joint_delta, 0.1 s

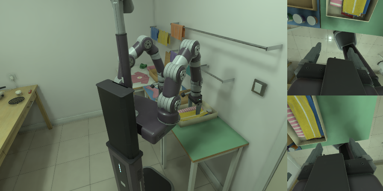R joints 0 16 28 116 0 20 30, 371 -187 214, 1 0 -100, -50 -87 0, 90. L joints -19 15 31 112 2 22 -16, 357 84 212, 0 -1 -100, -55 -83 1, 88. Torso joints 792. Base. Camera -569 -632 927, 61 61 -50, 68 -73 -6

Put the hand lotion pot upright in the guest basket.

done
